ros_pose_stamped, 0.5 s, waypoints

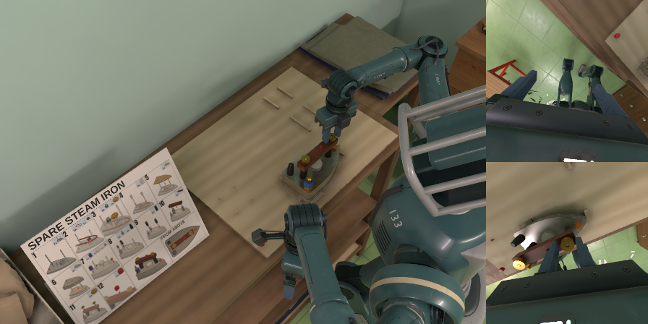R 311 -316 153, 0 -1 -100, -64 -77 0, 33. L 299 186 266, 0 0 -100, 0 -100 0, 110. Base. Camera 245 739 1361, 18 -58 -79, -95 -31 0
right_pose: {position: {x: 0.3115, y: -0.3161, z: 0.1530}, orientation: {x: 0.940, y: -0.342, z: 0.003, w: 0.002}}
right_gripper: {position: 0.0330}
left_pose: {position: {x: 0.2994, y: 0.1865, z: 0.2656}, orientation: {x: -1.000, y: -0.001, z: 0.000, w: 0.000}}
left_gripper: {position: 0.1100}
base: {forward: 0.0000, left: 0.0000, turn_left: 0.000}

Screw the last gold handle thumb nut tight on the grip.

right_pose: {position: {x: 0.3116, y: -0.3161, z: 0.1524}, orientation: {x: 0.978, y: 0.207, z: 0.002, w: 0.003}}
left_pose: {position: {x: 0.2995, y: 0.1865, z: 0.2656}, orientation: {x: -1.000, y: -0.001, z: 0.000, w: 0.000}}
